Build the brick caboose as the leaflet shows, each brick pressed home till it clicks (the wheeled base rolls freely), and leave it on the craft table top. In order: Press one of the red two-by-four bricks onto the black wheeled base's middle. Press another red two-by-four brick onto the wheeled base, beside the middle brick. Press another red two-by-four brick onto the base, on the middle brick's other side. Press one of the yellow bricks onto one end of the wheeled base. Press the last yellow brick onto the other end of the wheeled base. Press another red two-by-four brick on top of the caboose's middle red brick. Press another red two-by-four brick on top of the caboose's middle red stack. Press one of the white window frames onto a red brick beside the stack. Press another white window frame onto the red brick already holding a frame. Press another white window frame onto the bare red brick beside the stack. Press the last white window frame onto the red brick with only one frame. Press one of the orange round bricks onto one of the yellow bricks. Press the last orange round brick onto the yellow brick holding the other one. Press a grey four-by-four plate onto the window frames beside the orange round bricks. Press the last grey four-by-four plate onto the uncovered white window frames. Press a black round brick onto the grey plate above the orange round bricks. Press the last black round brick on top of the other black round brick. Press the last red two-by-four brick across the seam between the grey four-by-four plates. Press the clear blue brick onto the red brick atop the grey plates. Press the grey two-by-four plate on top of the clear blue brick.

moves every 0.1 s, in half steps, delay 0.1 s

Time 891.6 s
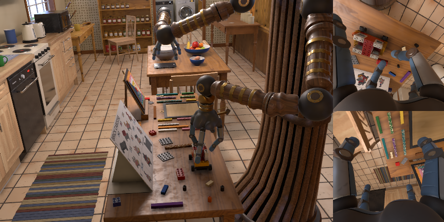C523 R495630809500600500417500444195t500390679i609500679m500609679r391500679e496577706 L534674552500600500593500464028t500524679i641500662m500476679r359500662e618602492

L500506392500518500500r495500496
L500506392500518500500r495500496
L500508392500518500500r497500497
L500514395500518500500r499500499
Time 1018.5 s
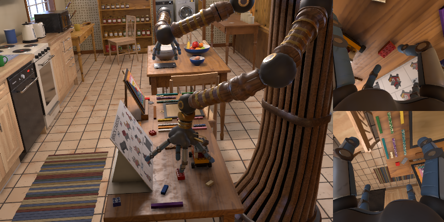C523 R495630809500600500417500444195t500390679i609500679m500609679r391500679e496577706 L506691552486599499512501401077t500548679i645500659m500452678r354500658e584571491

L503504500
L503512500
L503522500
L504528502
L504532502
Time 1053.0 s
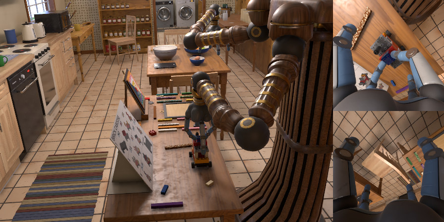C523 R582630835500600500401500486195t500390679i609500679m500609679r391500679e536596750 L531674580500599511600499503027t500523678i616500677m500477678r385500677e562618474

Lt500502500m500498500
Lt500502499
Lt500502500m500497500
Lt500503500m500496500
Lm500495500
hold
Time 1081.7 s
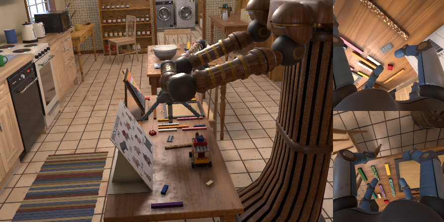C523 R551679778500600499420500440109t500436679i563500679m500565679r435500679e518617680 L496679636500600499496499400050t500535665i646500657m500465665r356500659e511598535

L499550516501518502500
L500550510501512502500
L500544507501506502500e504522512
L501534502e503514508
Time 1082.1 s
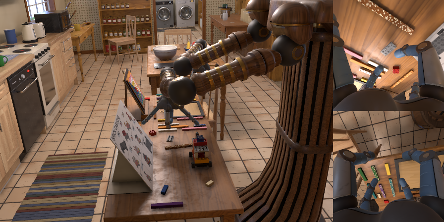C523 R551679778500600499420500440109t500436679i563500679m500565679r435500679e518617680 L496688640500600499485499401050t500535665i646500657m500465665r356500659e511602538

R502498499 L502522499
L502510499
L502504499
hold
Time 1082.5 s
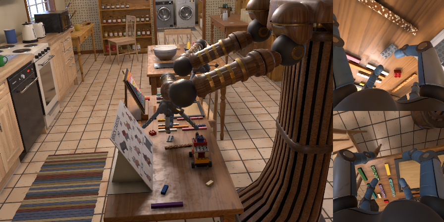C523 R551679778500600499420500440109t500436679i563500679m500565679r435500679e518617680 L495694640500600500484500401050t500535665i646500657m500465665r356500659e512605539

hold
hold
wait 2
R503498493 L502498496
hold
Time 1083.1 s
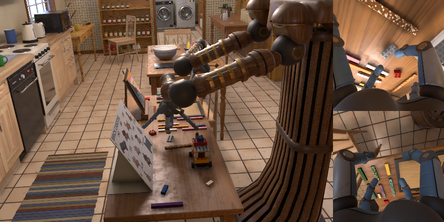C523 R551679777500600499420500440109t500436679i563500679m500565679r435500679e518617680 L496694640500600500484500401050t500535665i646500657m500465665r356500659e512605539

hold
hold
L502506499
L502516499
L502526499502502499500
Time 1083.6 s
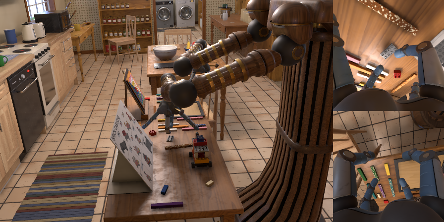C523 R551679777500600499420500440109t500436679i563500679m500565679r435500679e518617680 L496696640500600500484500401050t500535665i646500657m500465665r356500659e512606539

L500532497
L500532497
L502526499
L502516499
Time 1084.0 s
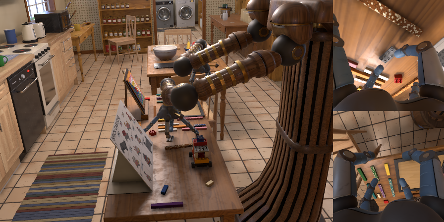C523 R551679777500600499420500440109t500436679i563500679m500565679r435500679e518617680 L495702640500600500483500401050t500535665i646500657m500465665r356500659e513609539

L502508499
hold
L502500499
hold
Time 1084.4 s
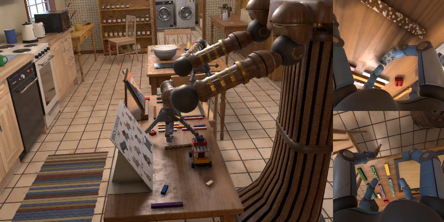C523 R551679777500600499420500440109t500436679i563500679m500565679r435500679e518617680 L495705640500600500483500401050t500535665i646500657m500465665r356500659e513611540

hold
L503500498
L503502498e497494502
L500504497e498496504
R502496499 L500504497500502500500
L502506499
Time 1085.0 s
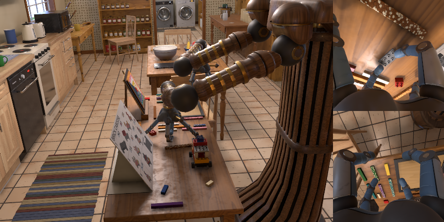C523 R551679777500600499420500440109t500436679i563500679m500565679r435500679e518617680 L495705640500600500483500401050t500535665i646500657m500465665r356500659e513610540

L502506499
L502504499
L502504499
hold
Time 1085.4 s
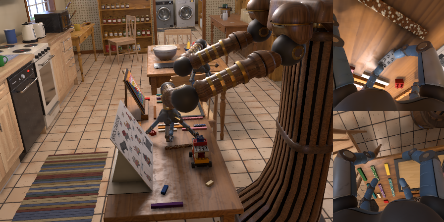C523 R551679777500600499420500440109t500436679i563500679m500565679r435500679e518617680 L495706640500600500482500402050t500534664i646500657m500465664r356500659e513611540

L502504499t500498499m500502499
Lt500496499m500505499
Lt500500501
Lt500499500m500502499r499500499
Lt500497499i495500504m500505497r501500501
Lt500495498i493500506m500507496r506500505
Li492500506r509500507
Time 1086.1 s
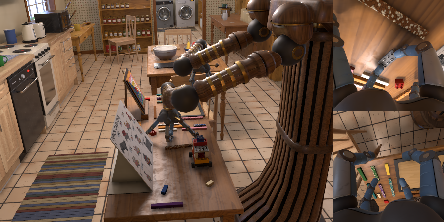C523 R551679777500600499420500440109t500436679i563500679m500565679r435500679e518617680 L495707640500600500483500402049t500534664i642500660m500466664r357500661e513611540

L503498498t500495498i492500506r509500507
L503494498i492500506r508500506
L502486499i492500505r508500505
L502476499i492500505r508500505
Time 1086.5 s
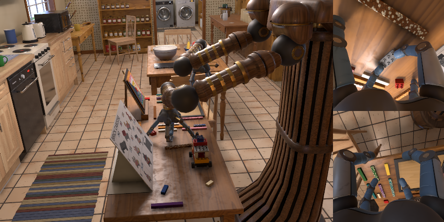C523 R551679777500600499420500440109t500436679i563500679m500565679r435500679e518617680 L495705640500600500482500402048t500534664i633500668m500466664r368500669e513610540

L502466499i492500505r507500504
L502462499i492500505r507500504
L502462499i491500505r507500504
L502466499i491500504r506500503
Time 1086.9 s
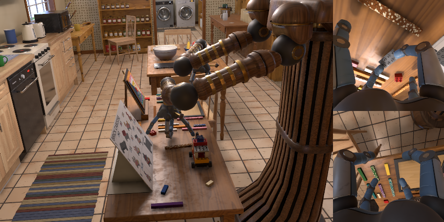C523 R551679777500600499420500440109t500436679i563500679m500565679r435500679e518617680 L495698640500600500482500402048t500534664i623500673m500466664r377500674e512607539

L500474497i493500503
L502482499e494486502
Li498500501r503500501
hold
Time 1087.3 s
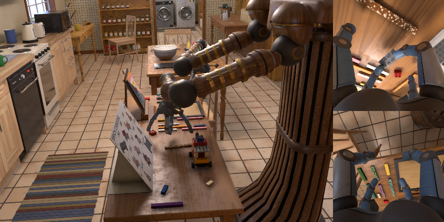C523 R551679777500600499420500440109t500436679i563500679m500565679r435500679e518617680 L495694640500600500482500402048t500534664i617500676m500466664r381500676e511604539

hold
L502508496i499500501r502500501
L502518496
L502530499
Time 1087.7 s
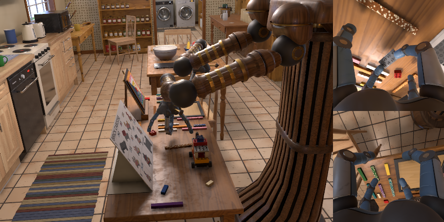C523 R551679777500600499420500440109t500436679i563500679m500565679r435500679e518617680 L495696640500600500482500402048t500534664i616500677m500466664r384500677e512606539

L502536499
L502534499
L502528499
L503520498
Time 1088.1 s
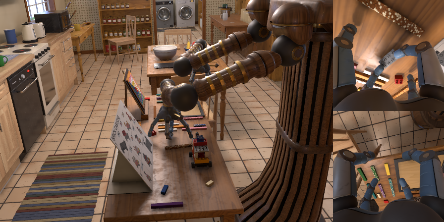C523 R551679777500600499420500440109t500436679i563500679m500565679r435500679e518617680 L495704640501600500482500402048t500534664i615500677m500466664r385500677e513610540

L502512499
L500508497
L502508499
L503510498
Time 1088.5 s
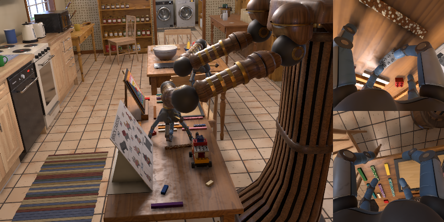C523 R552679777500600499420500440109t500436679i563500679m500565679r435500679e518617680 L495705640500600500482500402048t500534664i616500677m500466664r384500677e513611540

L503510498
L503510498
hold
L503506498
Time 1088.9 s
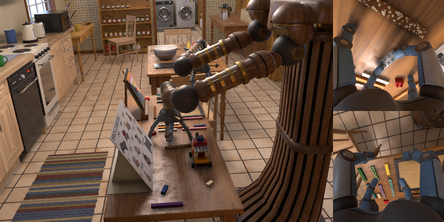C523 R551679777500600499420500440109t500436679i563500679m500565679r435500679e518617680 L495706640500600500482500402048t500534664i617500677m500466664r384500677e513611540

L503500498
L503492498e497490502
L503482498
L503468498
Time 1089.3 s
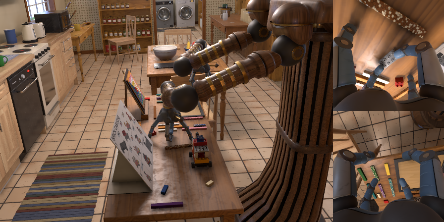C523 R551679777500600499420500440109t500436679i563500679m500565679r435500679e518617680 L495704640500600500482500402048t500534664i616500677m500466664r384500677e513609540

L503462498
L502462499
L502464499
L500472497
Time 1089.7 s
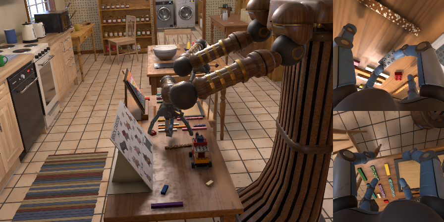C523 R551679777500600499420500440109t500436679i563500679m500565679r435500679e518617680 L496696640500600500482500402048t500534664i616500677m500466664r385500677e512606539

L500482497
hold
hold
hold
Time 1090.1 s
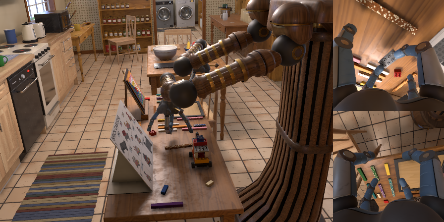C523 R551679777500600499420500440109t500436679i563500679m500565679r435500679e518617680 L495694640500600500482500402048t500534664i616500677m500466664r385500677e512605538

L503486498500506500500
L503472498499512498500
L504458492500518497500e492470496
L508448484499524496500
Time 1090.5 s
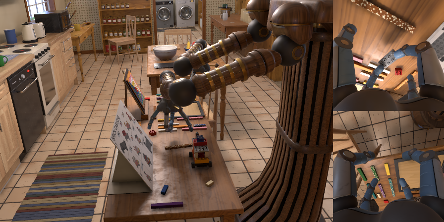C523 R551679777500600499420500440109t500436679i563500679m500565679r435500679e518617680 L496689639501600500474500403048t500534664i616500677m500466664r385500677e511601538

L516442471499530496500
L524440461499534496500
L529444450497536495500
L532452445497538495500e504462461
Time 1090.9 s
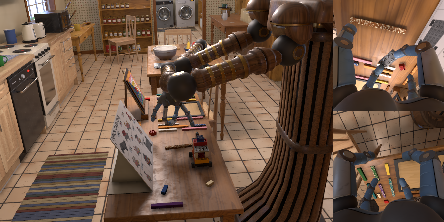C523 R551679777500600499420500440109t500436679i563500679m500565679r435500679e518617680 L500676632504600498451500413048t500534664i616500677m500466664r385500677e511593530

L535460441495538493500e508466455
L537466437495536493500e511470456
L540474435497536495500
L540484432495536496500
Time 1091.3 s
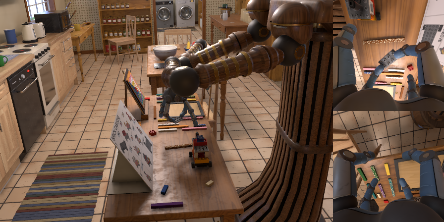C523 R551679777500600499420500440109t500436679i563500679m500565679r435500679e518617680 L508669618506600495428500430048t500534664i616500677m500466664r385500677e513586519

L542490431494536495500
L542492431494536495500
L540494432495536496500e521478453
L540498432495536496500
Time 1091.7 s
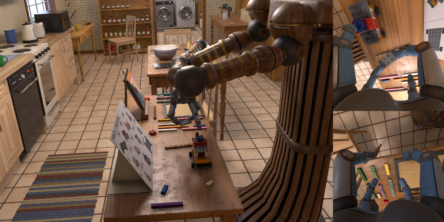C523 R551679777500600499420500440109t500436679i563500679m500565679r435500679e518617680 L517667603506599490412500453048t500534664i616500677m500466664r385500677e518582508

L542500431493536497500
L543500433493536497500
L538502436493532497500
L533504443496530498500
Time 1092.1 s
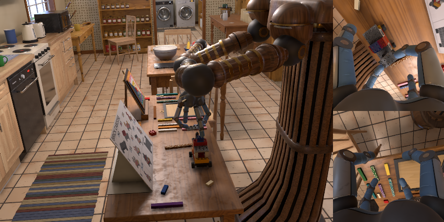C523 R551679777500600499420500440109t500436679i563500679m500565679r435500679e518617680 L525667588504599484402500478048t500534664i616500677m500466664r385500677e524578497

L529508455496526498500t500495497m500506497
L524510464496518498500e513488481
L516510477497512500500
L508506490498508501500
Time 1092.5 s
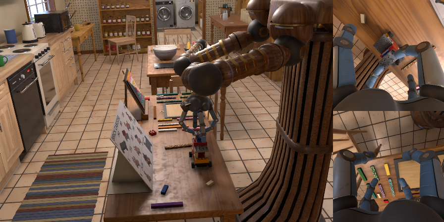C523 R551679777500600499420500440109t500436679i563500679m500565679r435500679e518617680 L530669580502598482400501493048t500534664i616500677m500466664r385500677e527577493

L503504498
hold
hold
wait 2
L504504502500500497500
